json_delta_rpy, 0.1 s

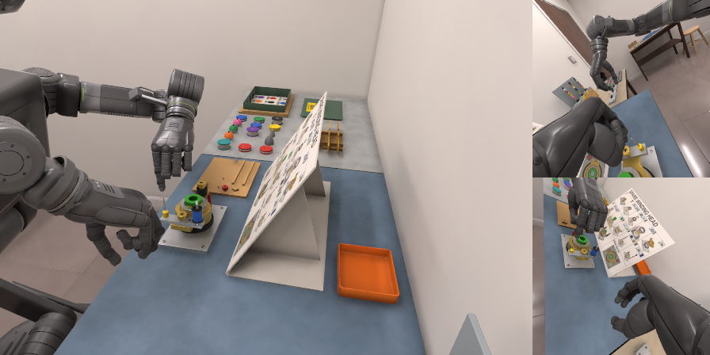R 431 -288 163, 0 1 -100, 83 56 0, 22, tips 15 28 125, 24 65 125, 6 65 126, -10 40 66, -21 39 59. L 429 -66 145, -7 -30 -95, -1 95 -30, 0, tips 24 -47 82, 17 -49 125, 6 -44 75, -10 -40 71, -23 -39 64. Base. Camera 619 -703 533, 2 87 -50, 100 -1 3

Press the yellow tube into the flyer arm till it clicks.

{"left": {"position": {"x": 0.2, "y": 0.2, "z": -0.5}, "thumb": {"thumb_x": -0.6, "thumb_y": 0.1, "thumb_z": -1.8}, "ring": {"ring_x": 0.0, "ring_y": -0.4, "ring_z": -2.1}, "little": {"little_x": 0.8, "little_y": 0.1, "little_z": -2.4}}}
